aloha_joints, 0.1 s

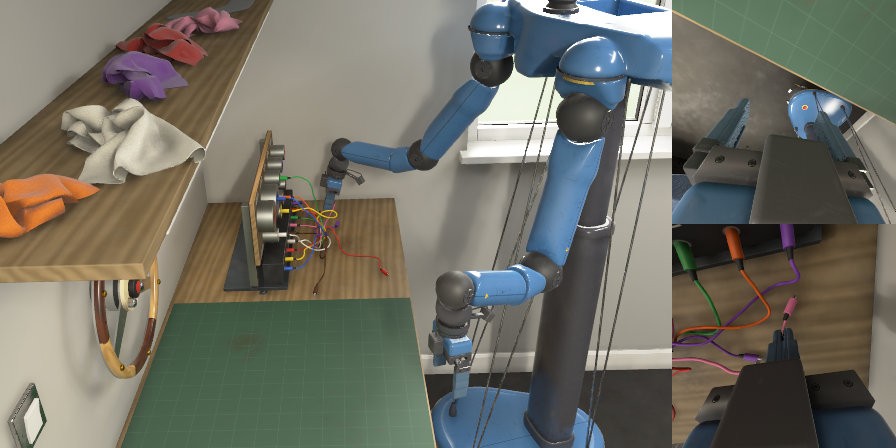R joints 52 27 60 9 -76 -39, 449 -639 892, 25 -7 -97, -26 -97 0, 3. L joints 25 9 105 0 -114 -25, 439 387 982, 0 0 -100, 0 -100 0, 94. Torso joints 801. Base. Camera 927 1391 1958, -21 -85 -48, -97 26 -3
[0.444, 0.153, 1.830, 0.000, -1.984, -0.444, 1.00, 0.916, 0.477, 1.049, 0.160, -1.319, -0.681, 0.03, 0.801, 0.000, 0.000, 0.000]

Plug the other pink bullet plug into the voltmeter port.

[0.444, 0.153, 1.830, 0.000, -1.983, -0.444, 1.00, 0.951, 0.420, 1.139, 0.166, -1.359, -0.711, 0.00, 0.801, 0.000, 0.000, 0.000]
